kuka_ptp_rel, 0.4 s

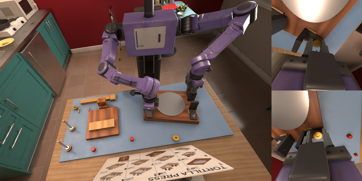R joints 68 10 120 73 10 135 103, 561 -26 72, 0 0 -100, 98 -18 0, 38. L joints 131 52 41 121 -54 -79 3, 430 228 73, 0 1 -100, -96 -26 0, 29. Torso joints 765. Base. Camera 950 -42 709, -65 -8 -76, -1 100 -9

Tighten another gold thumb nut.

R: PTP_REL {A1 5.24, A2 2.53, A3 -8.20, A4 0.24, A5 13.07, A6 -7.89, A7 -42.86}
L: PTP_REL {A1 -6.16, A2 3.40, A3 6.98, A4 0.30, A5 -2.13, A6 -5.10, A7 -47.31}
L: GRIP(0.0)
SET_torso({t1 1.2})
